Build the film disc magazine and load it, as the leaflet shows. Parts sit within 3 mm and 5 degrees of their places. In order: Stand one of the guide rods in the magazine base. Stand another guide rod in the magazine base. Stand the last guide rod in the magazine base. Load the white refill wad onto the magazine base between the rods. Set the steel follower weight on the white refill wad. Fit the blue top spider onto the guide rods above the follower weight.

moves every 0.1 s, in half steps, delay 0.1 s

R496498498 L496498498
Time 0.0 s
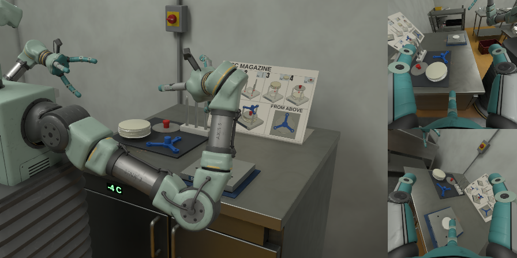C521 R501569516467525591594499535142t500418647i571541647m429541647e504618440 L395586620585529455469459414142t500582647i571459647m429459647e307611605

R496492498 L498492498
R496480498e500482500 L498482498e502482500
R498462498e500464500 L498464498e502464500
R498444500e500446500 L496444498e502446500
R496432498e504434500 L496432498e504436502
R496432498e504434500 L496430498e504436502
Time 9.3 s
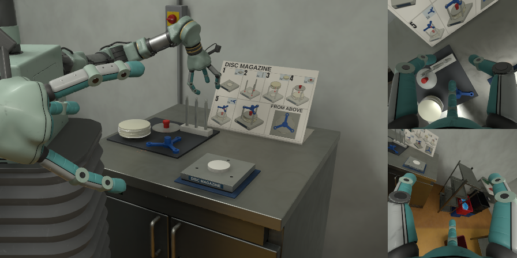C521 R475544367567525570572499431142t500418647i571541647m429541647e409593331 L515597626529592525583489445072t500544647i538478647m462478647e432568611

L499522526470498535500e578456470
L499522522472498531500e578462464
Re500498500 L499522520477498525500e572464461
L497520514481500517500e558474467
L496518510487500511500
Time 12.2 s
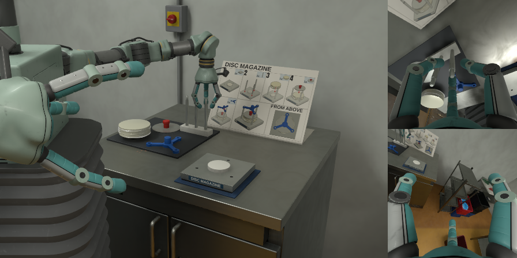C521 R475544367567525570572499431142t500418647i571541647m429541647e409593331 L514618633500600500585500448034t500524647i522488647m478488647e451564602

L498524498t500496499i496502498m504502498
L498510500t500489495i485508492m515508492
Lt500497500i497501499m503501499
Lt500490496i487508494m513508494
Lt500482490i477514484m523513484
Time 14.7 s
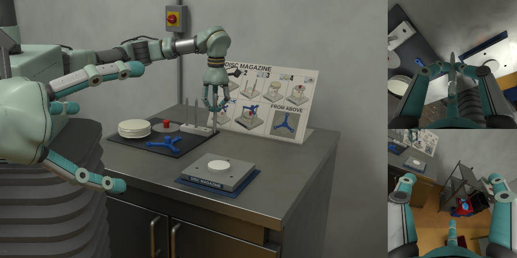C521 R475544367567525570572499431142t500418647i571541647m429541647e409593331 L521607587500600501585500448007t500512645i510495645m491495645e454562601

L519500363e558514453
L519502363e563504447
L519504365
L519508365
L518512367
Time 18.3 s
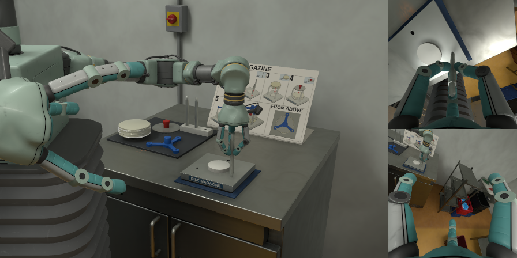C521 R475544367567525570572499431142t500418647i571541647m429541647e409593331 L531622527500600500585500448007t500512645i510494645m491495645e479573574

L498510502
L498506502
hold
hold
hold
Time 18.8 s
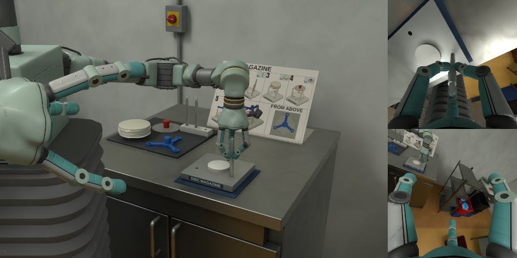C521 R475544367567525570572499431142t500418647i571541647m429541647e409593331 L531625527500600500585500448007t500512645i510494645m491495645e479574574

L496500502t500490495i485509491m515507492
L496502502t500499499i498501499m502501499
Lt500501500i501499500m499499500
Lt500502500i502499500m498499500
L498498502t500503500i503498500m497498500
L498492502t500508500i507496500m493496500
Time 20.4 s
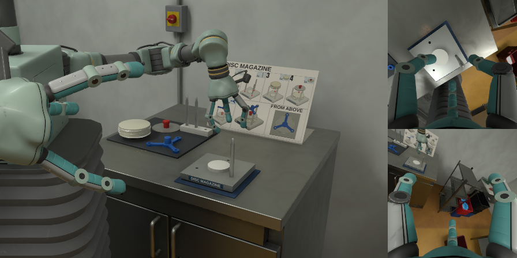C521 R475544367567525570572499431142t500418647i571541647m429541647e409593331 L529602537526597503582479447071t500544647i538478647m463478647e471565585

L471478593514498461500
L469482605515498471500
L468486621517498483500
L466488632516496493500
L465492638516496501500
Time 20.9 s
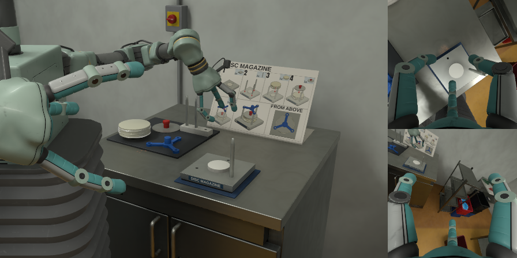C521 R475544367567525570572499431142t500418647i571541647m429541647e409593331 L524598557548587512576466445071t500544647i538478647m463478647e454565600

L463494640516496505500
L465498642516496507500
L465500640516494505500
L465504640516494505500
L463506638516496507500
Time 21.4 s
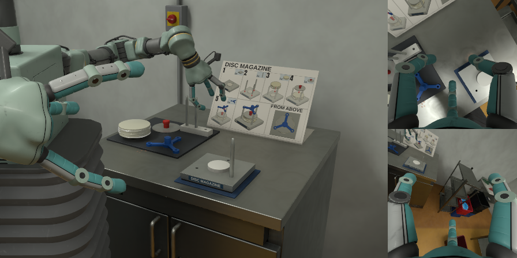C521 R475544367567525570572499431142t500418647i571541647m429541647e409593331 L517598587545586523579474444071t500544647i538478647m463478647e435563610

L463508638512496509500
L465508634507496514500
L472510621497496522500
L477508607486498531500
L481508593478498537500
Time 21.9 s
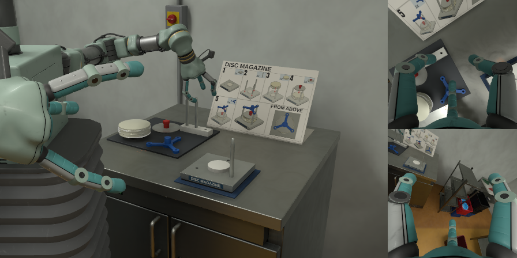C521 R475544367567525570572499431142t500418647i571541647m429541647e409593331 L511600614535589529583485446071t500544647i538478647m463478647e423561614

L482508585472500539500
L482510579470500537500
L482510577470500535500
L483512571472500531500
L485512563477500525500
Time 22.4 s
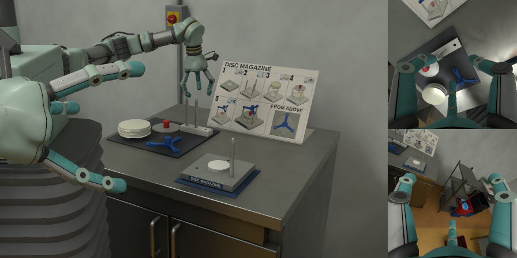C521 R475544367567525570572499431142t500418647i571541647m429541647e409593331 L507603631510599510585497448071t500544647i538478647m463478647e432560611

L488514547483500515500
L488514533492500510500
L491512518
L494508508
hold
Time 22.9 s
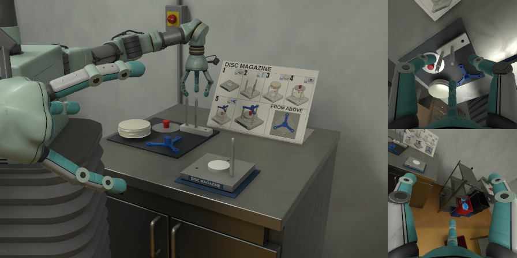C521 R475544367567525570572499431142t500418647i571541647m429541647e409593331 L505606639500600500585500448071t500544647i538478647m463478647e443558607

L498500500
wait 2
L498498500
hold
L498502500t500491500i492504500m507504500
L498512498t500488500i489506500m510506500
L498530498t500488500m510506500
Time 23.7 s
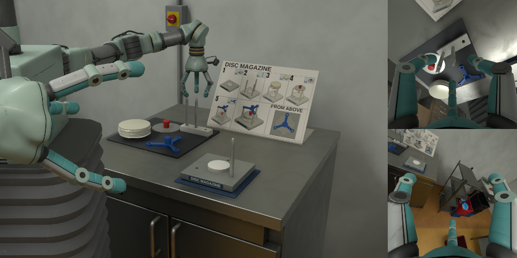C521 R475544367567525570572499431142t500418647i571541647m429541647e409593331 L505607639500600500585500448065t500540647i535480647m465480647e443558607

L498552496t500487500i489506500m511506500
L498568498t500487500i489506500m511506500
L496578498t500487500i489506500m511506500
L496570500t500487500i489507500m511506500
L496552500t500489500i489507500m511506500
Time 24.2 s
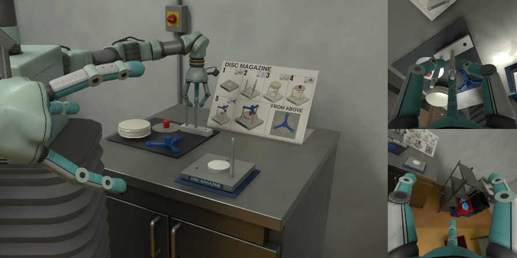C521 R475544367567525570572499431142t500418647i571541647m429541647e409593331 L505619639499600500585501448027t500520647i519489647m481489647e442563607

L498532498t500494500i495503500m505503500
L498516498t500496499i494503499m505503499
Lt500496499i495503498m504503498
Lt500493496i491505495m509505495
Lt500489494i487508492m513507492
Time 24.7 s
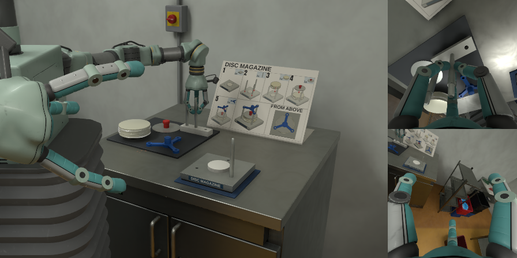C521 R475544367567525570572499431142t500418647i571541647m429541647e409593331 L505625639500600500585500448010t500512647i512493647m488493647e442567607

Lt500490495m512507493
Lm512507493
Lt500489495i486508492m514508492
Lt500489494i486508491
hold
L498498498
hold
L498498496
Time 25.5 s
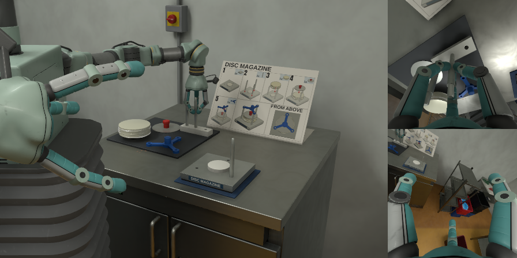C521 R475544367567525570572499431142t500418647i571541647m429541647e409593331 L505625639500600500585500448007t500510646i511494646m489493646e442567607

hold
hold
Li485508491m515509491
hold
L498496500
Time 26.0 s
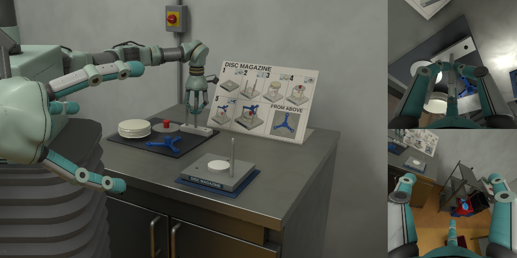C521 R475544367567525570572499431142t500418647i571541647m429541647e409593331 L505625638500600500585500448007t500510646i510494646m489493646e442567607

L498486500
L498474500
L498452498
L496434490
L496428458
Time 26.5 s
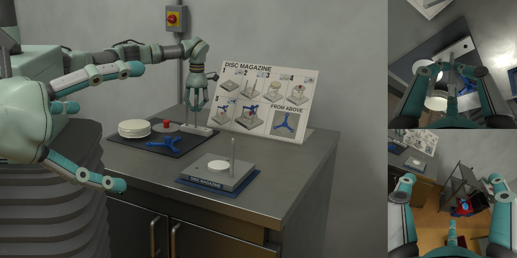C521 R475544367567525570572499431142t500418647i571541647m429541647e409593331 L505621639500600500585500448007t500510646i510494646m489493646e442565607

L498432422
L497450388
L498464372
L497478364498500500500
L497486362
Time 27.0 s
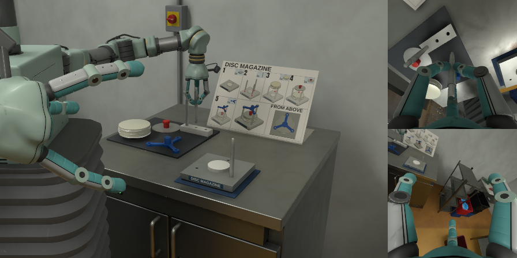C521 R475544367567525570572499431142t500418647i571541647m429541647e409593331 L505610621500600501585500448007t500510646i510494646m489493646e436562610

L497492360
L497496360
L499498362
L499500362
L499502362
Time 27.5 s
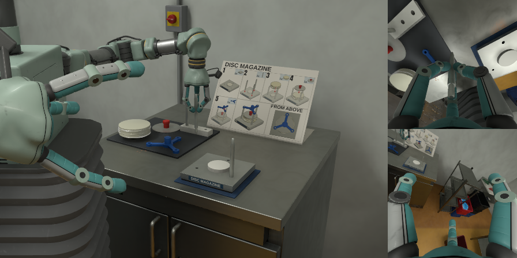C521 R475544367567525570572499431142t500418647i571541647m429541647e409593331 L505609592500600500585500448007t500510646i510494646m489493646e437563609

L497506362
L497508362
L497510364e564532463
L496512366e570534455
L498514372e570536451
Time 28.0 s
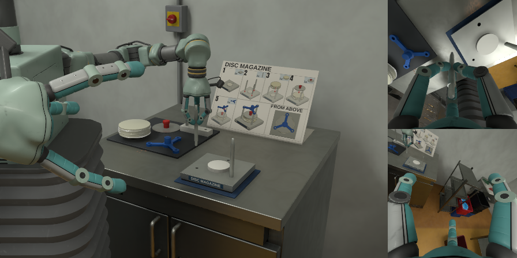C521 R475544367567525570572499431142t500418647i571541647m429541647e409593331 L505611564500600500585500448007t500510646i510494646m489493646e447567604

L498518386e564528453
L499520406
L497520436
L498516462
L497512484
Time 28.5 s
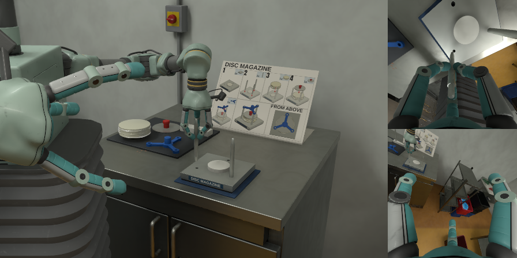C521 R475544367567525570572499431142t500418647i571541647m429541647e409593331 L505616543500600500585500448007t500510646i510494646m489493646e460572595

hold
hold
L498500502
hold
L498498502
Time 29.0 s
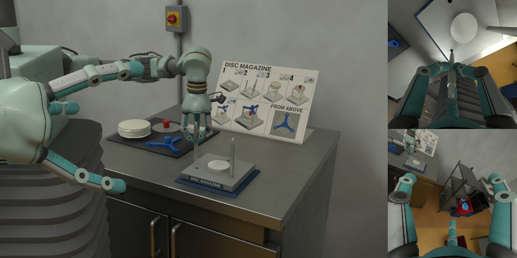C521 R475544367567525570572499431142t500418647i571541647m429541647e409593331 L505617541500600500585500448007t500510646i510494646m489493646e461574594

hold
hold
hold
L498496502500500498500i486509492
L498498504
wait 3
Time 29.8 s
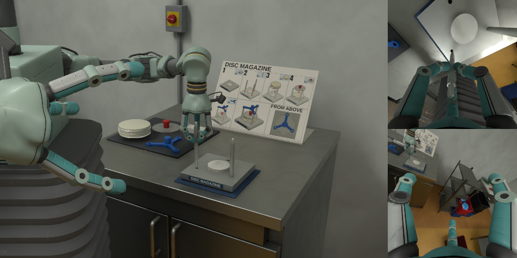C521 R475544367567525570572499431142t500418647i571541647m429541647e409593331 L505617542501600500585500448007t500510646i511494646m489493646e460574594

hold
L498500504i486508492m514508492
L500506506
L500510508
L500512506
L500510504
L500512502
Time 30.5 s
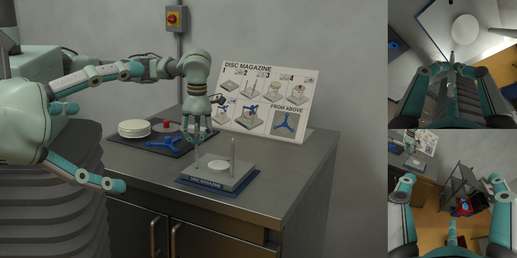C521 R475544367567525570572499431142t500418647i571541647m429541647e409593331 L505619542500600500585500448008t500510646i511494646m489493646e460575595

L498512502
L498512502
L498512502
L498512502
L498512500
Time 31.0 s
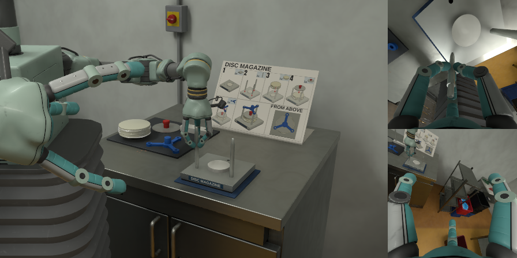C521 R475544367567525570572499431142t500418647i571541647m429541647e409593331 L505622543500600500585500448008t500510646i511494646m489493646e459577595

L498512500
L500512500
hold
hold
hold
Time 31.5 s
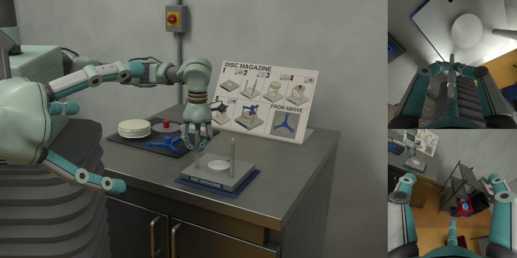C521 R475544367567525570572499431142t500418647i571541647m429541647e409593331 L505625542501600500585500448007t500510646i511494646m489493646e459578594

L496502502t500492496i490506494m510506494
Lt500497499i496502498m504502498
Lt500501500i501500500m499500500
L498502502t500502500i502499500m498499500
L498500502t500503500i503498500m497498500
L498494502t500504500i503498500m496498500
L498474502t500513500i510494500m489494500
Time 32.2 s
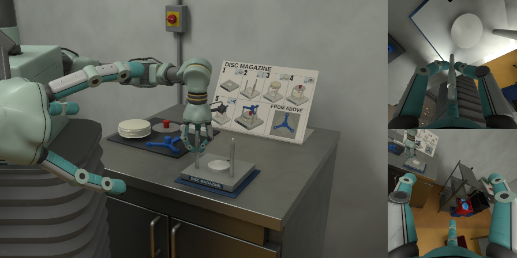C521 R475544367567525570572499431142t500418647i571541647m429541647e409593331 L505626542500600500585500448013t500513646i513493647m487492646e459578594

L498452502t500520500i516490500m483491500
L498422502500500496500t500525500i522487500m478487500
L496404506500500492500t500520500
L493402520503500480500i512493500
L490412538508500468500i505497500
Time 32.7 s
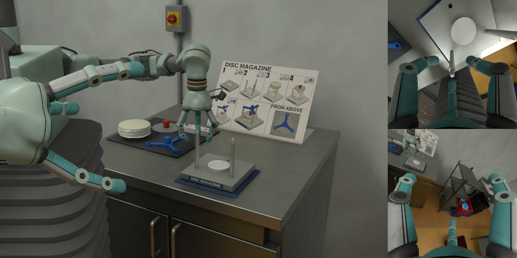C521 R475544367567525570572499431142t500418647i571541647m429541647e409593331 L505613543503600500585497448065t500541647i535480647m465479646e460572595

L487432559512500461500t500502500
L484448573514500457500
L484464581518500457500
L484474587520498459500
L485480599522498467500
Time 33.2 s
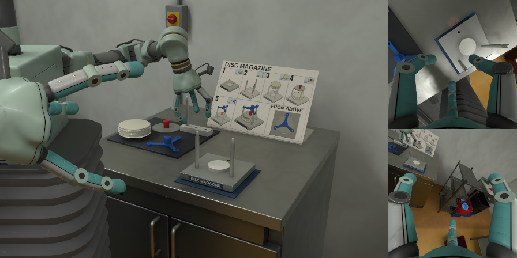C521 R475544367567525570572499431142t500418647i571541647m429541647e409593331 L504601556531595509582479446072t500544647i538478647m462478646e448565604

L485484613521498477500
L484486627521498489500
L483490635518496497500
L483494639516496503500
L483498641516496505500
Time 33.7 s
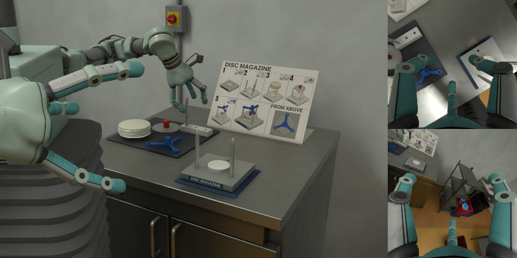C521 R475544367567525570572499431142t500418647i571541647m429541647e409593331 L502598580542588523580476445072t500544647i538478647m462478646e428563612

L483500641516496507500
L483504641514496507500
L483506639512496509500
L485508635505498512500
L488508624495498520500
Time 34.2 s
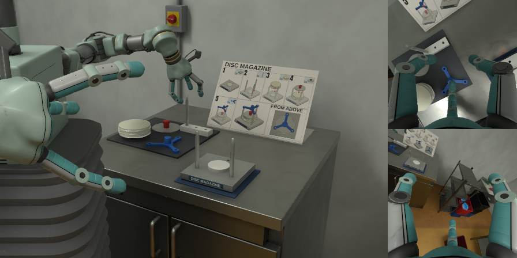C521 R475544367567525570572499431142t500418647i571541647m429541647e409593331 L499599609537587532582486445072t500544647i538478647m462478646e413560615

L491508610485498527500
L491508596474498533500
L494508588470500535500
L494510582468500533500
L492512578468500531500
